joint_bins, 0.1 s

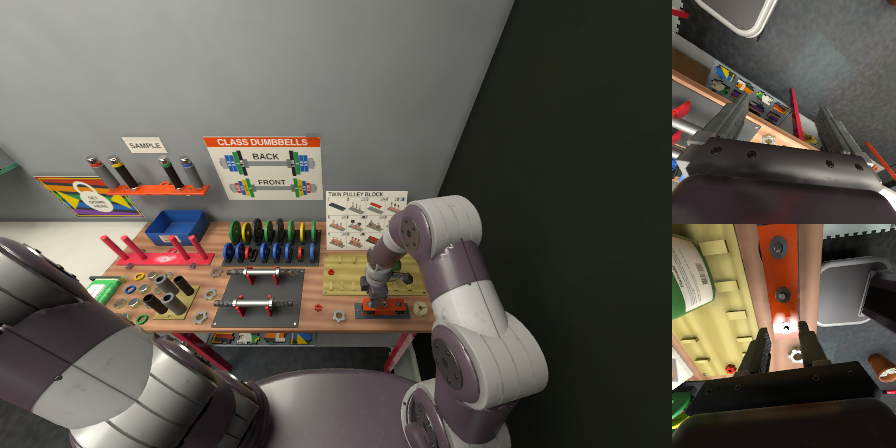R joints -12 17 34 107 -1 21 -82, 381 -121 847, 1 0 -100, -100 -9 -1, 40. L joints 64 1 27 131 0 21 -39, 165 402 903, 0 0 -100, -42 91 0, 94. Torso joints 662. Base. Camera 22 0 1542, 71 0 -70, 0 -100 0

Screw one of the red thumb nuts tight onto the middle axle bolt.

115 133 126 122 128 130 135 109 128 128 128 128 128 128 128 255 128 128 128 128
